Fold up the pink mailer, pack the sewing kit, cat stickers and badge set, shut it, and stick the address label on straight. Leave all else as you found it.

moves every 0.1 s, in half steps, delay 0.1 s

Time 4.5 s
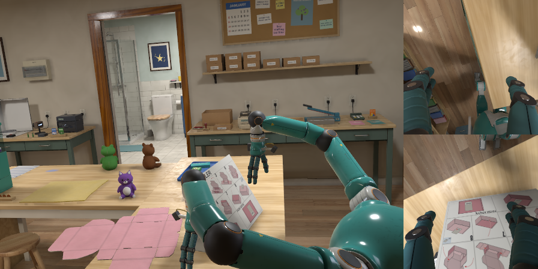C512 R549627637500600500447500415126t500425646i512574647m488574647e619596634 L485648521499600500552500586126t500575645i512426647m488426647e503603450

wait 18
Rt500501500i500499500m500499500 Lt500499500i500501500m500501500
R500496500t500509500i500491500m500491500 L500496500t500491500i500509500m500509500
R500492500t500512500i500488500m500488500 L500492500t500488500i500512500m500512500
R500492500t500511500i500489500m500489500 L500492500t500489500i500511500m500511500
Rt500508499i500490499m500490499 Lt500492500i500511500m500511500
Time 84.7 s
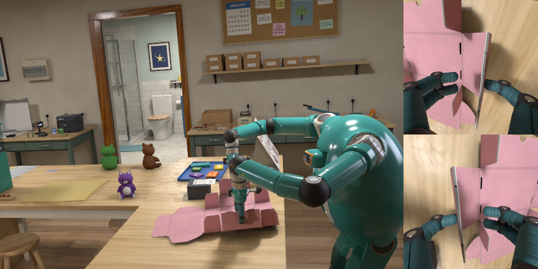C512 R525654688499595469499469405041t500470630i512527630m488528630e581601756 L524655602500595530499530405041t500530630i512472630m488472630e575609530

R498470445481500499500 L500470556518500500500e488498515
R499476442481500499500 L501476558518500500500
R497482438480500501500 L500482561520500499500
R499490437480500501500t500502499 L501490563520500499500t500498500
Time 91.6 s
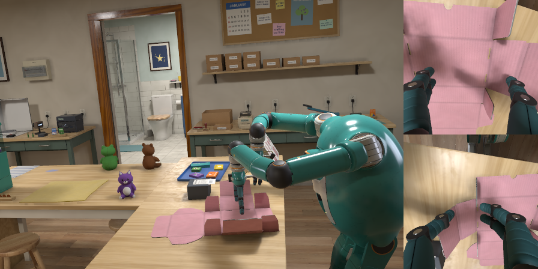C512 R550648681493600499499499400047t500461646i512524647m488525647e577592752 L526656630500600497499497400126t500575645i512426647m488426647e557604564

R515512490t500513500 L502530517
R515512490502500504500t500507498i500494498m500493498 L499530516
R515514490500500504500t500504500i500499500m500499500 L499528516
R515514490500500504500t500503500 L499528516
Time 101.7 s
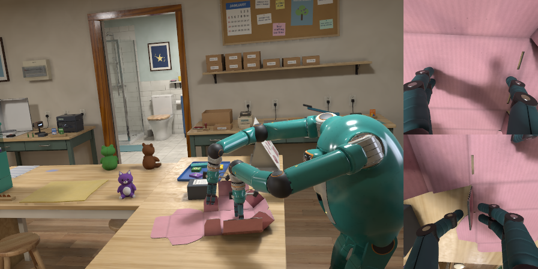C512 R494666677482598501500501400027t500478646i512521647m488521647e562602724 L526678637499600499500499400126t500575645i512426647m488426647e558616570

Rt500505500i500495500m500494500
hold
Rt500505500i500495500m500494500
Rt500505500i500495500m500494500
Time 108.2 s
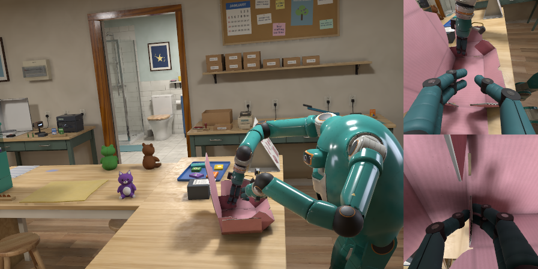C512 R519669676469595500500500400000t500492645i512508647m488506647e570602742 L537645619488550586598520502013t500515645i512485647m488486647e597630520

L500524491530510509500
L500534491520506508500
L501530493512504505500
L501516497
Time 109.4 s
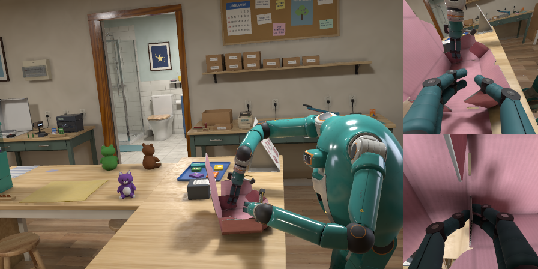C512 R519669676469595500500500400000t500492645i512508646m488506647e570602742 L539657617495531595596526497013t500515645i512485647m488486647e607647525

L459512504
L459516504e468498517
L459522504
L461528503t500502501
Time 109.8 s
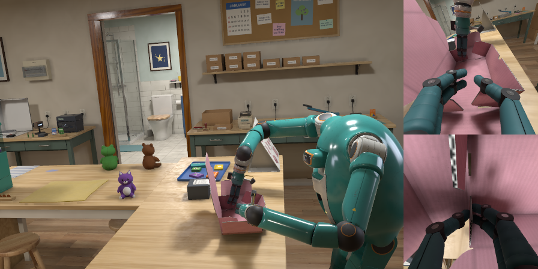C512 R519670676469595500500500400000t500492645i512508646m488506646e570602741 L531658617495531595596526497011t500514645i512485647m488486647e601647529

L465532503t500503501
L470532502t500505501
L483526502
L494518501t500506502
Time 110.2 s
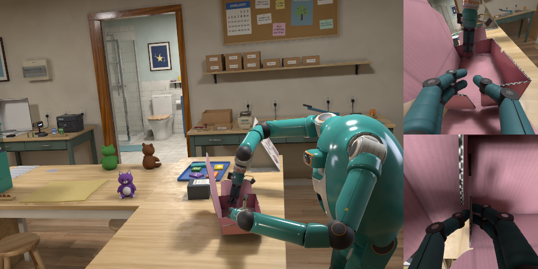C512 R519669676469595500500500400000t500492645i512508646m488506647e570602742 L524662618495531595596526496010t500513645i512485647m488487646e596647534

Lt500506502
hold
Lm500496501
Lt500506502
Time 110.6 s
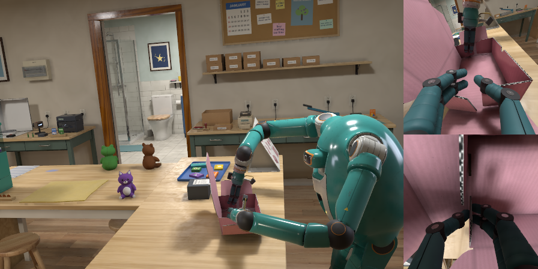C512 R519670676469595500500500400000t500492645i512508646m488506646e570602742 L523662618494531595596527497011t500514645i512485647m488487646e595647534

hold
Lt500507502m500498500
hold
Rt500507498i500491496m500494498
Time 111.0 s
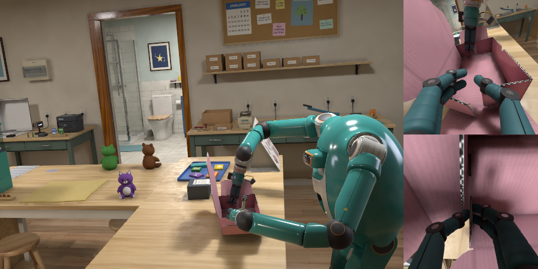C512 R519670676469595500500500400000t500492645i512508646m488506646e570603742 L523663618495532595596526497012t500514645i512485647m488485647e595647534

Rt500502499i500497499m500498499 Lt500507501
Rt500499500i500501500m500501500 Lt500508501
Rt500498500i500502500m500502500
Rt500497500i500504500m500503500 Lt500508502m500500501
Rt500496500i500505500m500505500 Lt500508502m500501500
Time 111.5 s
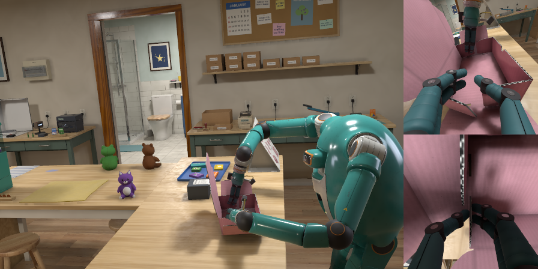C512 R519670676470595500500500400001t500490645i512509647m488507647e570603742 L523663618495531595596526497013t500515645i512485647m488484647e595647534

Rt500488500i500511500m500514500 Lm500502500
Rt500490500m500512500 Lm500503499
Lm500504499
hold
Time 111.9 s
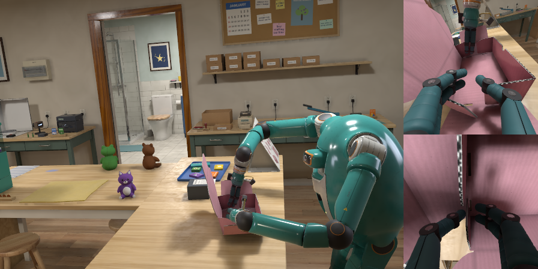C512 R519670676470595500500500400020t500480645i512518646m488517647e570603741 L523663618495532595596527497016t500518646i512485647m488483647e595647534

R502494499499500503500 Lt500504501m500504499
R509464500500500513500i500501500 Lm500504499
R517436502501500522500
R521426509500500525500 Lt500503502
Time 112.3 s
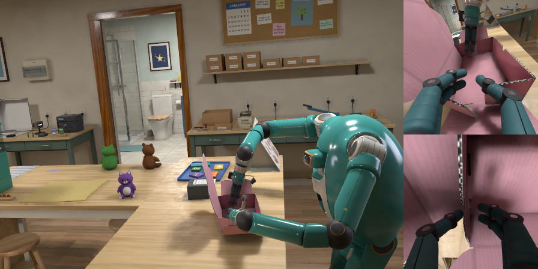C512 R520667676466594500500500400026t500478645i512521647m488521647e570601743 L523663618495531595596527497016t500518646i512485647m488484647e595647534

R524434519498500517500 Lm500504500
R525450530497500495500 Lt500503501
R525464539494502472500 Lt500502501
R523474544491502462500 Lm500503499
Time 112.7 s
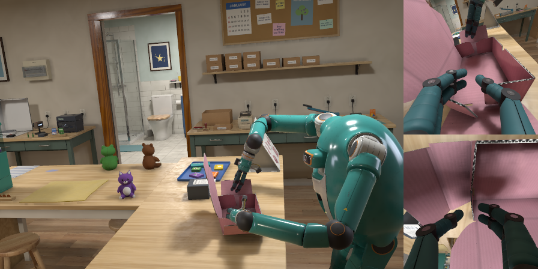C512 R525653680457590499500499400026t500478645i512521647m488521647e575594750 L523663618495531595596527497015t500517646i512485647m488485647e595647534

R524478550491500462500 Lt500502500m500503499
R525482552491500462500
R525484555489500463500
R519490562482500471500e540492538 Lm500502499
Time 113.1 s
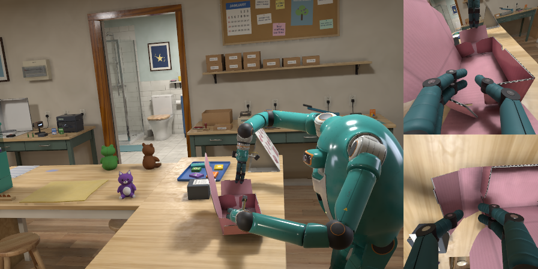C512 R531648690483598493498493400026t500478645i512521647m488521647e581590757 L523663618495531595596527497013t500516646i512485647m488486647e595648534

R514498569476500481500e556496550
R510510579468500492500 Lm500501499
R505520579463500499500
R503528562462500502500
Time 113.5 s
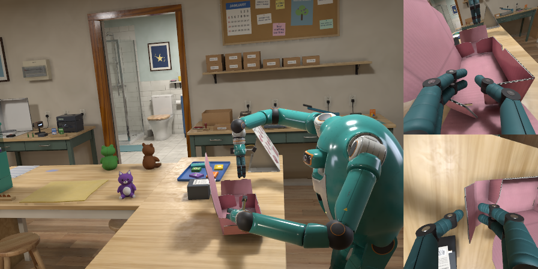C512 R535647705499597476497476403026t500478645i512521647m488521647e592590767 L523663618494531595596527497013t500516645i512485647m488487646e595648534

R502540538462500502500 Lm500501500
R499550512462500502500 Lm500501500
R499550498465500503500
R500532496479500502500 Lm500501500
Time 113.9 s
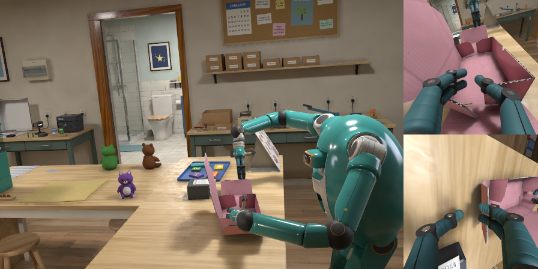C512 R535655713498586450497449414026t500478645i512521647m488521647e603595774 L523663618494531595596527497013t500516645i512485647m488486646e595648534

hold
R499502498
hold
Lm500501501
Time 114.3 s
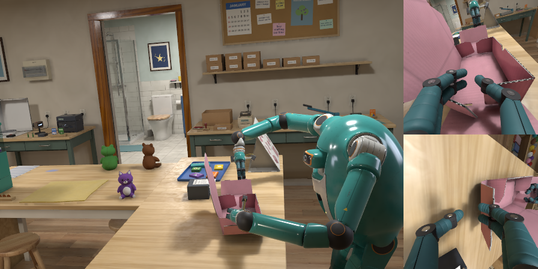C512 R535659712497581442498442419026t500478645i512521647m488521647e605599775 L523663618494532595596527497013t500516645i512485647m488486646e595648534

hold
R500500500 Lm500501500
R502500499499500498500
hold
R500500500
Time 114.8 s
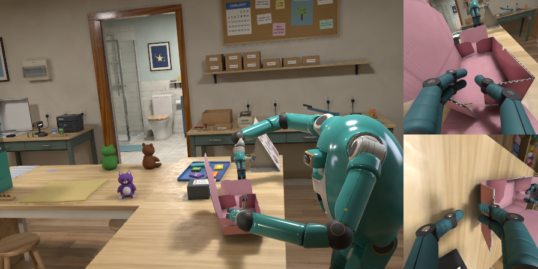C512 R536659712497581441497441419026t500478645i512521647m488521647e605599775 L523663618494531595596527497014t500516645i512485647m488485647e595648534

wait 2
R498496483496498500500 Lm500502499
R497490456487498500500 Lt500502501
R497488438480498501500e486512491
R498490436480498501500
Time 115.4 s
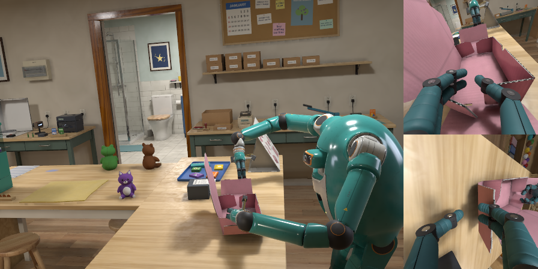C512 R535657708498578438498438422026t500478645i512521647m488521647e604600774 L523663618494532595596527497013t500516645i512485647m488485647e595648534

R497492434482498500500
R498498433484500499500
R497498434485500501500 Lt500503500
R497502434485500501500
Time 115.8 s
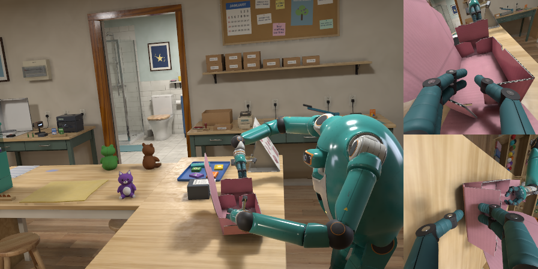C512 R535656694498569428499428431026t500478645i512521647m488521647e600604772 L523663618495531595596527497013t500515646i512485647m488485646e595647534

R497508438488500499500
R498516449m500501500e478512484
R499524464e482508487
R499528476 Lt500504501
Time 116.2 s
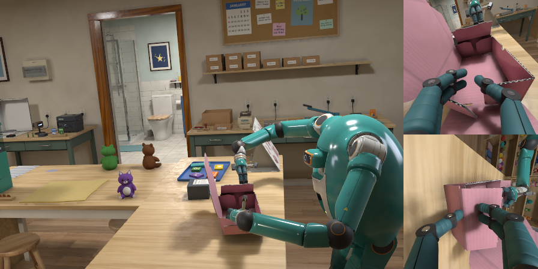C512 R535657681498563422499422437027t500478645i512521646m488522647e596609768 L523663618494532595596527497013t500515645i512485647m488485646e595647534

R500530487496500500500m500499500 Lm500502500
R498530496488500499500m500498500
R498528501488500499500i500498500
R500528500494500501500t500501500i500496499m500495499 Lt500504502
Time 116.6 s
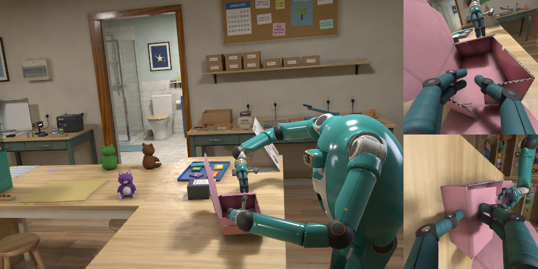C512 R534662677498560420499420440028t500479645i512524647m488524647e595614767 L523663618494532595596527497013t500515645i512485647m488485647e595647534

R500526500t500503500i500492498m500492498
R499526498
R500522496511500499500
R502520490527502499500
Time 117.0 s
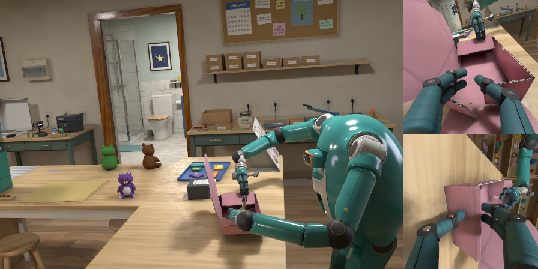C512 R534666678498557418500418443026t500482644i512525647m488525647e596617767 L523663618494532595596527497013t500516646i512485647m488485647e595647534

R501520488536502504500
R502520487538500507500t500501500i500493498m500493498
R502522487539502509500i500492498m500492498
R504522486540502511500t500501500i500491498
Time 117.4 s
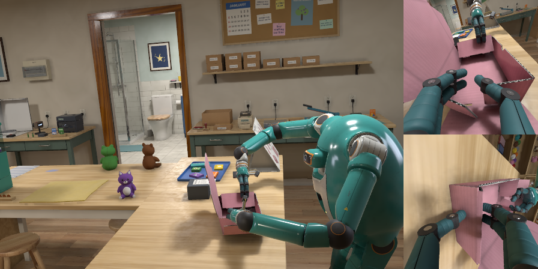C512 R534667677494573432502432427026t500483643i512526647m488525647e591609765 L523663618494531595596527497013t500515646i512485647m488485647e595647534

R504522486538504512500e465464478
R503524489537506510500 Lt500505501
R503526489539506509500
R503528489540506511500
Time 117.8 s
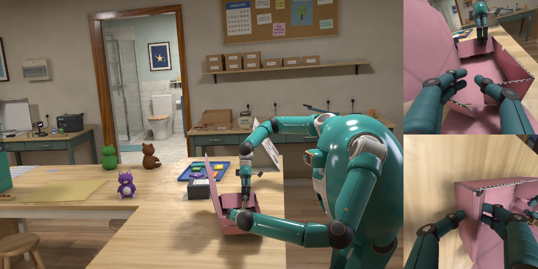C512 R535667676485587453504453412027t500482643i512527646m488524646e586600762 L523663618494531595596527497013t500515646i512485647m488485647e595648534

R502528490540506511500
R501530493540506511500
R500530496531504506500
R500528500517502502500
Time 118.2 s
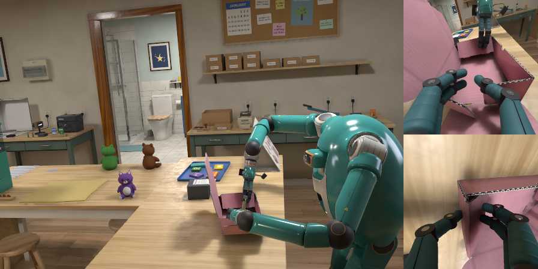C512 R535667674474594478503478403031t500478644i512528646m488523646e578597754 L523663618494531595596527497012t500515646i512485647m488485647e595648534

Lt500506500m500502499
hold
Lt500506501
R498522505
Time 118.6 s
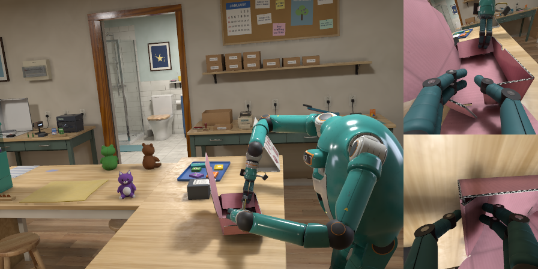C512 R535667673472595483502483402032t500476645i512528646m488523646e576596752 L523663618494531595596527497012t500515644i512485647m488486646e595648534

R499510507 Lt500507502
R498506510
R498506510
Lt500506502m500500501
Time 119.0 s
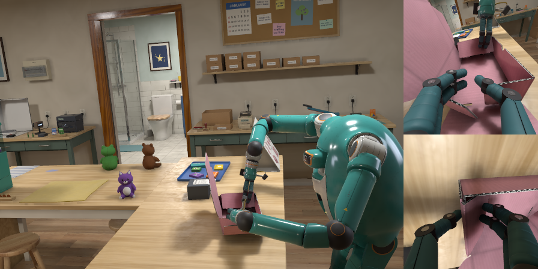C512 R535667674473595483502483401032t500477645i512528647m488523646e576596752 L523663618495531595596527497013t500516645i512485647m488486646e595648534

R498508510502500499500
R499508512493498499500
R500510513479494500500 Lt500505502
R501510515472492499500 Lt500504502
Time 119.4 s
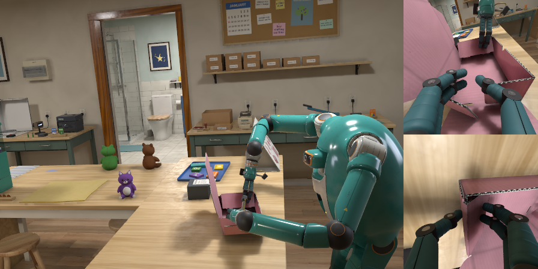C512 R535667674473594478504478402031t500478645i512529647m488524646e578596754 L523663618495531595596527497014t500517645i512485647m488486647e595648534

R501510515468490499500 Lm500499500
R501510515466490500500t500504499i500487497m500492498 Lt500503501
R503512514464490501500
R502512512464490501500 Lt500503501
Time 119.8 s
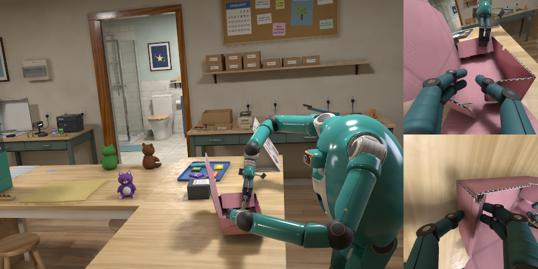C512 R535667676476585454511455411028t500481644i512528647m488524647e587599763 L523663618495531595596527497015t500517646i512485647m488485647e595648534

R502512512464490501500i500486497m500490498 Lt500503501
R502512508484496499500e517506511 Lm500500499
R502510504511502499500t500504500i500485496m500489497e486480491 Lt500502500
R502506499530506498500i500484496m500487496e468472478
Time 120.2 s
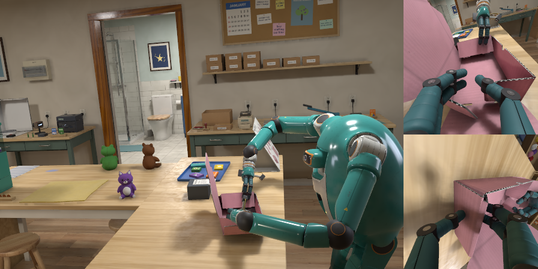C512 R535667677477576440515441420027t500482644i512528648m488524647e594602768 L523663618494531595596527497014t500517646i512485647m488485646e595648534

R501506497537510496500t500505499i500484496
R499508498539512497500t500507498
R497510499539512497500t500509497i500486496
R496510502529508498500t500511496 Lm500501500
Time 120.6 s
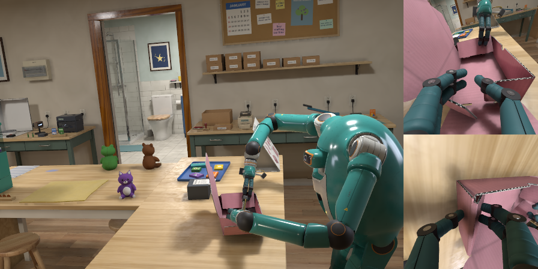C512 R535666676474589462509463408025t500480645i512524646m488520645e586597762 L523663618495531595596527497013t500515645i512485647m488485646e595648534

R497512506515504499500t500512495
Rt500513495i500487498 Lt500504501m500501501
Rt500514494i500487497m500491497
Ri500486497m500490497
R496516505509502500500t500515495i500485497m500489497
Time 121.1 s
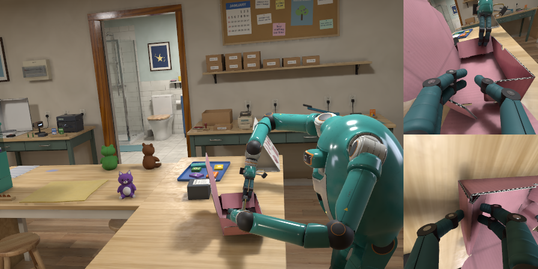C512 R535666675474592469507470405024t500480645i512523645m488519645e582595758 L523663618495531595596527497013t500515645i512485647m488485647e595648534

R496518502513504500500t500515494
R496522500515506499500t500512496i500487498m500491498
R495526498517504498500t500510496i500490498m500494499
R495530496517504498500t500508497i500491499m500496500 Lm500501499
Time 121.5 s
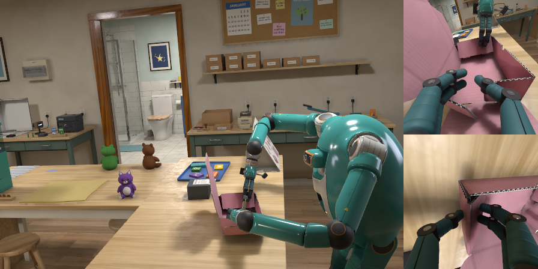C512 R535666675473593474505475403024t500480645i512523645m488519645e580595756 L523663618494531595596527497013t500515645i512485647m488485647e595648534

R495532496517506498500t500508497i500492499m500497500
R496532497515504499500
Rt500512496i500489498m500493498 Lt500505502m500501500
Rt500516495i500486497m500490497
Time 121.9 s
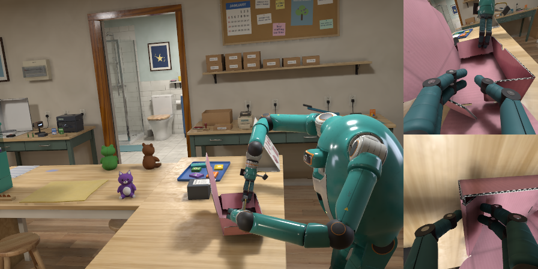C512 R535667674472595483502483401028t500478644i512524646m488520645e576595752 L523663618494531595596527497013t500515645i512485647m488485646e595648534

Rt500518494i500484497m500488497
Rt500519493i500483496m500487496
R496520502t500526489i500477493m500482494
R497510504t500527488i500476493m500481493
R497504504t500528488
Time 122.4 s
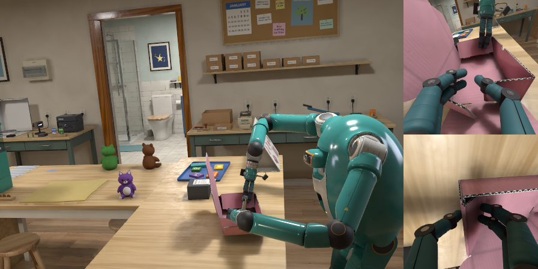C512 R535667674473595484502484401027t500478644i512524645m488520645e576595751 L523663618494531595596527497013t500515646i512485647m488485647e595648534

R497506506i500475492m500480493 Lt500505501m500502499
R497506506502500499500
R497506506500498500500
R498508508491496500500i500473491m500478492
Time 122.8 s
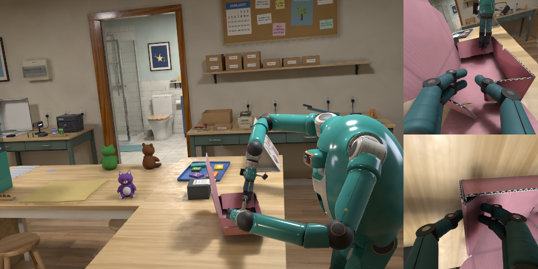C512 R535667675473595484502483401026t500480644i512525646m488520646e576595752 L523663618494531595596527497013t500516646i512485647m488486646e595648534

R498508510482494500500
R499510512473492501500 Lm500500501
R499510512468490499500
R501510511466490500500t500523489i500471488m500477490 Lm500499501
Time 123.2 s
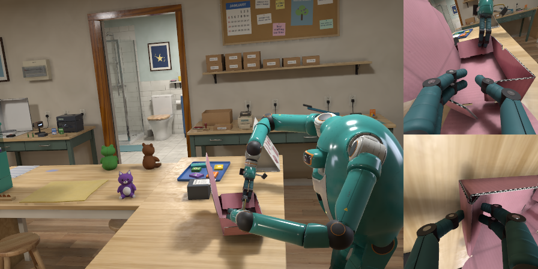C512 R535667675474592470506470405024t500482643i512525647m488521646e582596758 L523663618495531595596527497013t500516646i512485647m488487646e595648534

R501510511464490501500t500521491m500475490e545512537 Lt500503501
R503512510463488499500
R503512510463488499500
R504510507482494500500t500518493m500474489 Lt500503500
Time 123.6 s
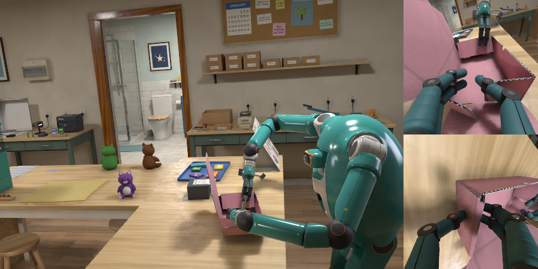C512 R535667677477581446513447416022t500485642i512526648m488522647e591599766 L523663618495531595596527497014t500517646i512485647m488486647e595648534

R503508501509502500500
R503506496529506498500t500516494i500469487m500473487
R502506495535508497500 Lt500503501m500500499
R500506496538510498500e456476464
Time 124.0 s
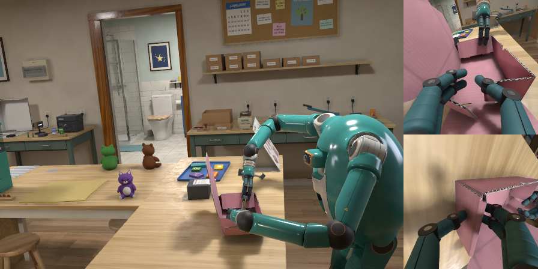C512 R535667677476581447513449415021t500485642i512525647m488521647e590598766 L523663618494531595596527497013t500516645i512485647m488486647e595648534

R499508498538510498500t500519492i500472489m500477490
R497510499529508498500t500521490i500474490 Lm500499500
R497510504
Rt500524489i500477492m500481493
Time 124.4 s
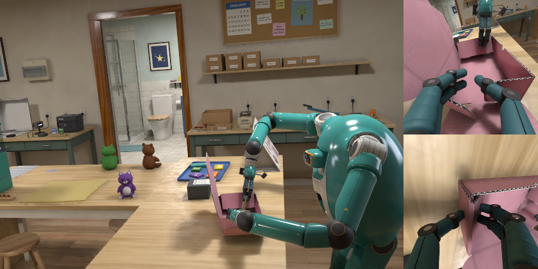C512 R535666675474591469506470405021t500481644i512522645m488518645e582594758 L523663618495531595596527497013t500515645i512485647m488486646e595648534

hold
Rt500523490i500478493m500482493 Lt500504502
R498512505506502499500t500511496i500489497m500491497
R497512504509502500500t500501500i500499500m500499500 Lm500500501
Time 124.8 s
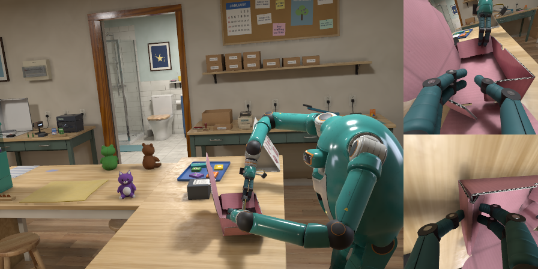C512 R535666675474592470506470405021t500482644i512522645m488518645e582594758 L523663618495531595596527497013t500515645i512485647m488485646e595648534

R496514502512502501500t500501500
R498514501512502501500i500499500m500499500 Lt500504501
R497514499511504499500t500502499 L500512500499500489500
R497516499510502497500 L500518504499500473500
